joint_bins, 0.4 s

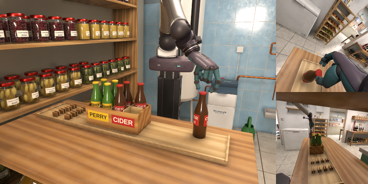R joints -10 46 9 77 36 39 -76, 621 256 213, 0 0 -100, 41 91 0, 40, tips 15 19 124, 23 74 125, 7 74 125, -10 40 66, -21 39 60. Torso joints 765. Camera 1387 251 410, -91 -31 -28, -32 95 0

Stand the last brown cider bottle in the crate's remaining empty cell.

132 134 131 130 130 122 120 79 128 132 128 128 124 128 128 124 128 128 128 128 128 128 128 128
